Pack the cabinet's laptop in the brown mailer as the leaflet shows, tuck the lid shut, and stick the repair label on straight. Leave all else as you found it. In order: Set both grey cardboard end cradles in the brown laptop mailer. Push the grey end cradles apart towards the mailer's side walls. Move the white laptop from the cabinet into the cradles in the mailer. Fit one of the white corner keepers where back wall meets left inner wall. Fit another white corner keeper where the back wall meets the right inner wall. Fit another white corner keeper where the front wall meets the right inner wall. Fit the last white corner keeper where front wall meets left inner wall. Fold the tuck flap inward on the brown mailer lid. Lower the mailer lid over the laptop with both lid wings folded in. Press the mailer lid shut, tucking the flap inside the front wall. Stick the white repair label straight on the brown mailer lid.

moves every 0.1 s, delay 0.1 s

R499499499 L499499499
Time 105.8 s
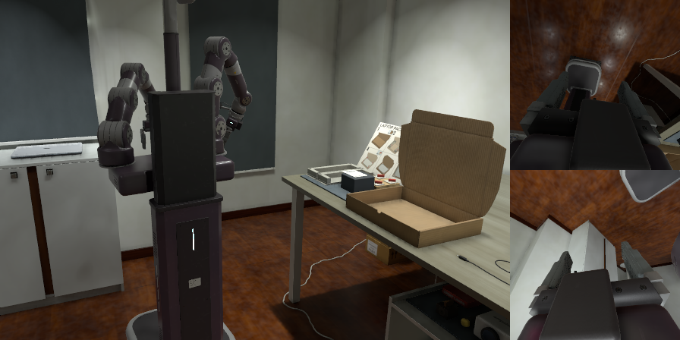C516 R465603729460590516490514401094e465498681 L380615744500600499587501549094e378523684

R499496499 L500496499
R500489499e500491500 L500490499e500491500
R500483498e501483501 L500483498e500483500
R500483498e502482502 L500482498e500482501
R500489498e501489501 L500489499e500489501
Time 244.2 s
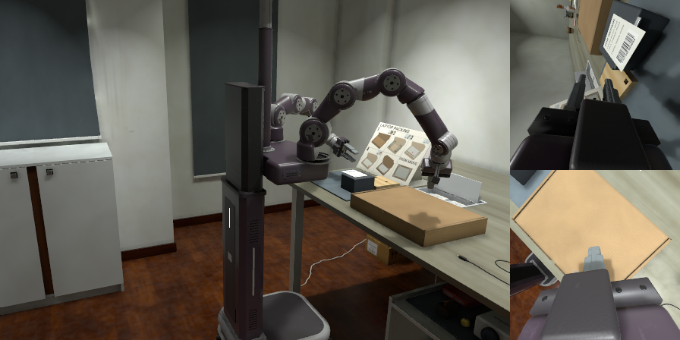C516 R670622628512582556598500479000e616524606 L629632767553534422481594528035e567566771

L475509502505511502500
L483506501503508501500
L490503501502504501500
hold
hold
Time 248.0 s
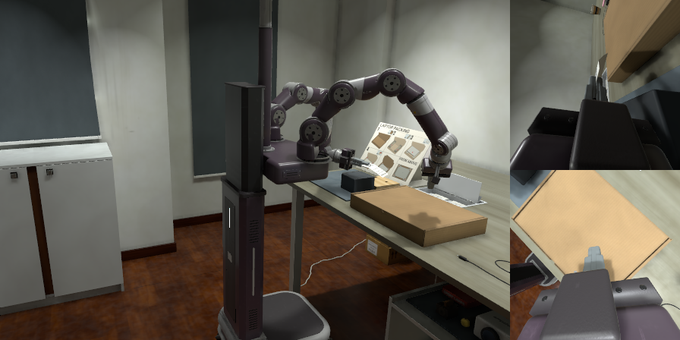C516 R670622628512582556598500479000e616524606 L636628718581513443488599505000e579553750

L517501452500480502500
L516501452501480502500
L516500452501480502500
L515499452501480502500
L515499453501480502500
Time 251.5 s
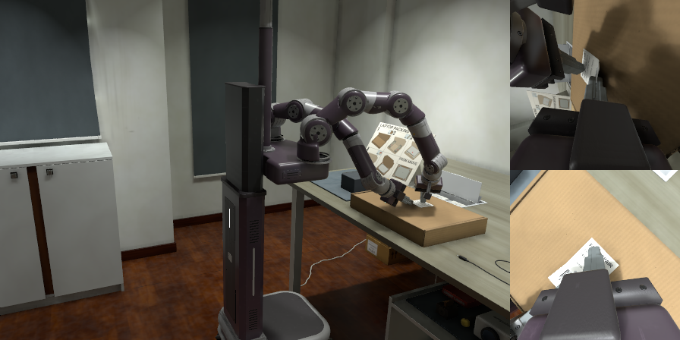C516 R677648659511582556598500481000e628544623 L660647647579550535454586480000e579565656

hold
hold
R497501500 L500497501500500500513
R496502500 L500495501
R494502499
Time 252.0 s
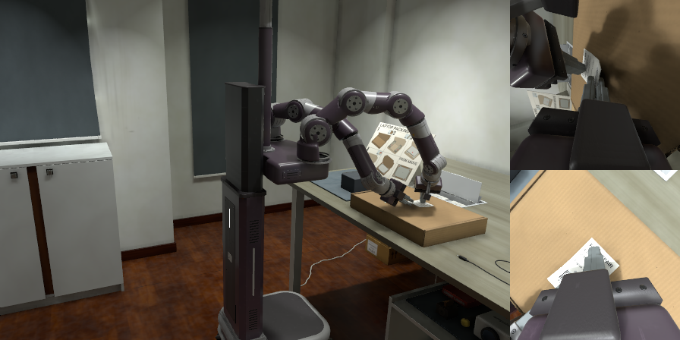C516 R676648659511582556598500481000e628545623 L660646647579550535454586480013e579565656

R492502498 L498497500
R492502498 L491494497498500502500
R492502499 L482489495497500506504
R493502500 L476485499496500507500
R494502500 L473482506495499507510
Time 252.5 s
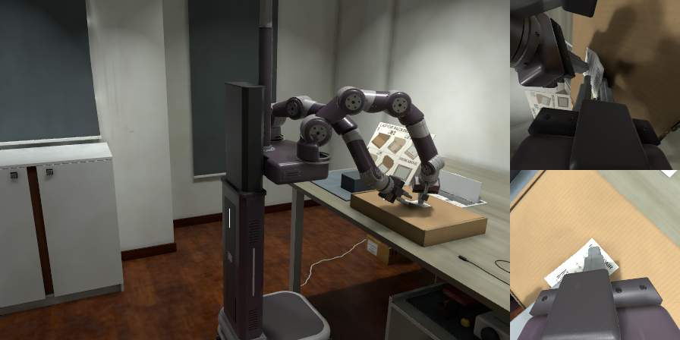C516 R673648657511582556598500481000e627543622 L656643646576555534449583478017e578560656

R500499501500500499510 L506504500501500498500
R500499501500500499505
L508507499
hold
hold
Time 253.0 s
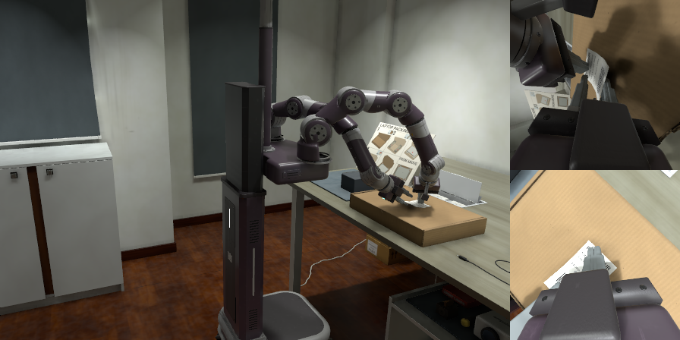C516 R674648657511582556598500481000e627543622 L656644646576555534450584478027e578559656

L488494497499500502503
R498499500 L479488496498500504509
R495499500 L475483511496499505500
R492499499 L474480530494498505506
R488500498 L474479541494496505500
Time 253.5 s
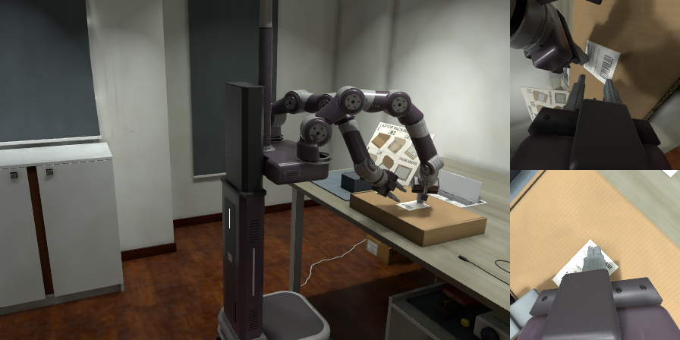C516 R673648657511582556598500481000e627543622 L648638648573560532446580474042e575549657

R485500496 L474479545494495505507
R481500494 L475480545494495505500
R479500493 L475480544494495505519
R477500492 L472479544494495504500
R478499492 L470479543493494504526
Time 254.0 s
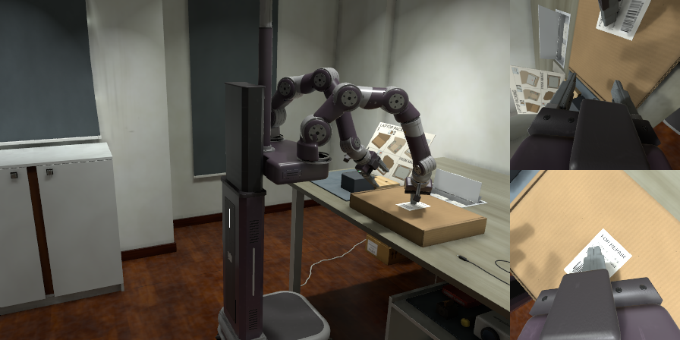C516 R664648654511582556598499481000e624540620 L634627671566570528442571460068e571526671

R478499493 L470480542492493505500
R480496493 L471481538493493504500
R487484491 L481488524496495502500
R494471488500501500514 L493496509499497501500
R498468479501503500500
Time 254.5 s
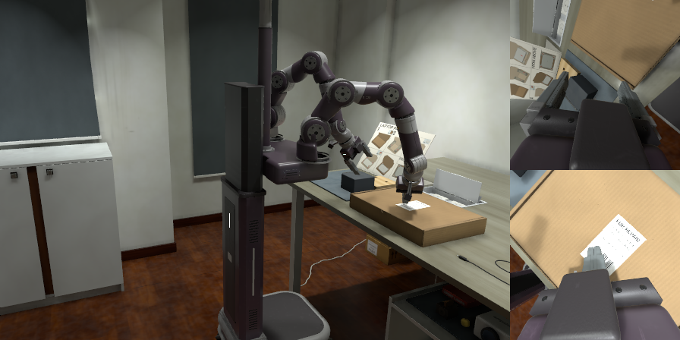C516 R655644648512582556598499480001e618535617 L621618687560576525443563447094e562511685

R500471470501505501520
R501475461500507501500
R501478457499509500520
R501479456499510500500
R501479455500510501521
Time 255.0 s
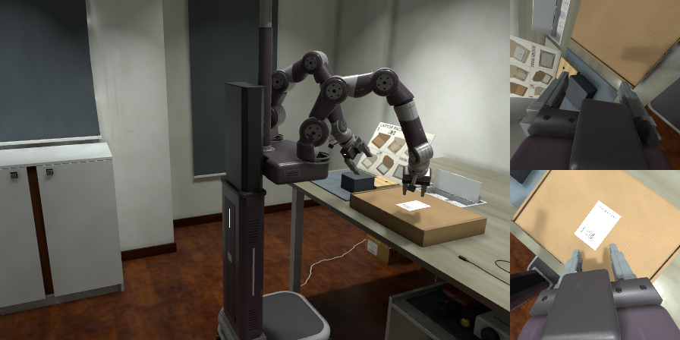C516 R656630629519582554595499468053e611524607 L621619687559576526443562447094e562511685

R501480454500510501500
R502481455500509500520
R502480455499509500500
R502481458499509500500
R501487473500506500500
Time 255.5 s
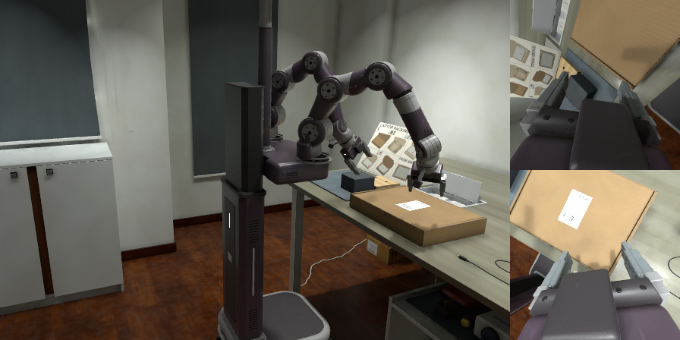C516 R658620604528582550587500451094e604518596 L621619687559576526443562447094e562511686

hold
hold
R499499500499500500500
hold
hold
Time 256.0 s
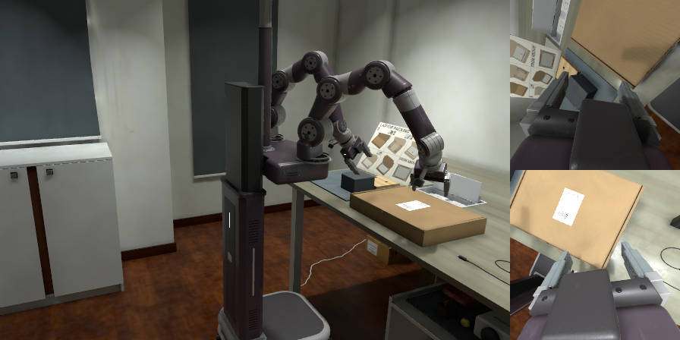C516 R659618600530582549586500448094e602517594 L621619687559576526443562447094e562511686

hold
hold
hold
hold
R499499501
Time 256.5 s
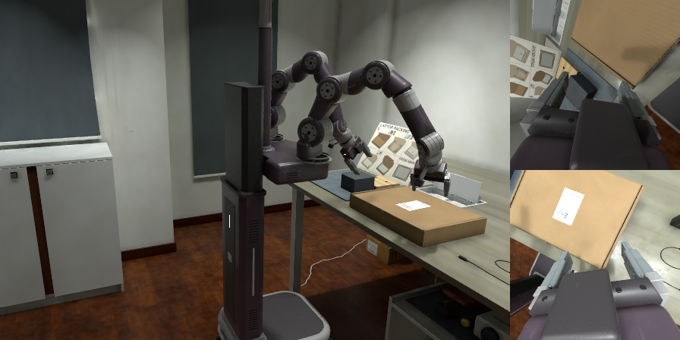C516 R659618600530582549586500448094e602517594 L621619687559576526443562447094e562511686

hold
hold
hold
hold
hold
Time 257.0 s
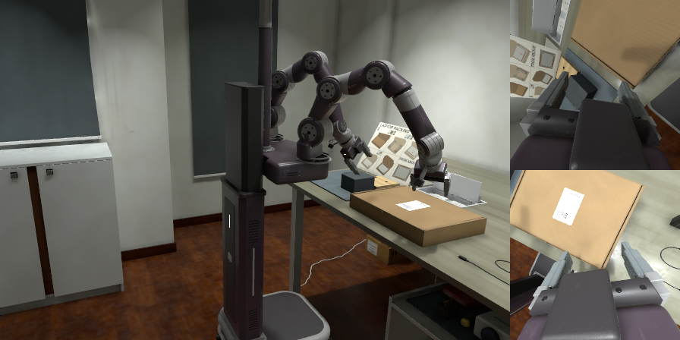C516 R659618600530582549586500448094e602517594 L621619687559576526443562447094e562511686

done
